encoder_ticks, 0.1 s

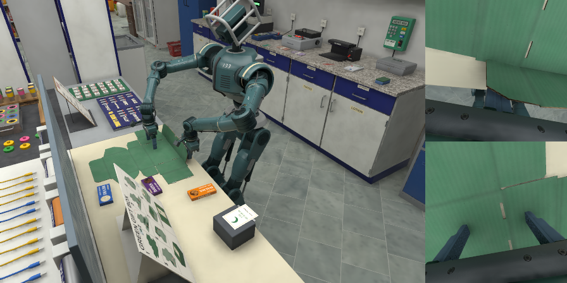R joints 83 20 -110 76 -91 67 -122, 510 -98 15, 0 0 -100, -2 -100 0, 100. L joints 81 46 -108 111 -102 60 -113, 394 149 27, 1 -17 -99, -1 -99 17, 0. Torso joints 426. Base. Camera 894 1282 906, -41 -73 -54, -87 50 -1
2995,2277,796,2908,1015,2807,656,100,2969,2572,820,3313,888,2736,760,0,426,0,0,2048

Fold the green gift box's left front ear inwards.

2975,2268,788,2887,1011,2794,644,100,2970,2555,834,3240,936,2740,692,0,425,0,0,2048
